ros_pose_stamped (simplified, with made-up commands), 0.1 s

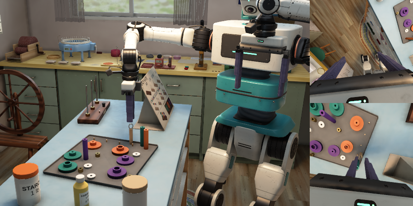R 410 -365 879, 0 0 -100, -87 -49 0, 27. L 410 161 1101, 0 0 -100, 0 -100 0, 128. Base. Camera 1489 536 1419, -77 -55 -32, -59 81 1
right_pose: {position: {x: 0.4100, y: -0.3649, z: 0.8791}, orientation: {x: 0.863, y: -0.506, z: -0.001, w: 0.002}}
right_gripper: {position: 0.0266}
left_pose: {position: {x: 0.4101, y: 0.1614, z: 1.1013}, orientation: {x: 1.000, y: 0.001, z: 0.000, w: 0.000}}
left_gripper: {position: 0.1280}
base: {forward: 0.0000, left: 0.0000, turn_left: 0.000}

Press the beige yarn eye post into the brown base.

right_pose: {position: {x: 0.4107, y: -0.3641, z: 0.8792}, orientation: {x: 0.878, y: -0.478, z: -0.001, w: 0.002}}
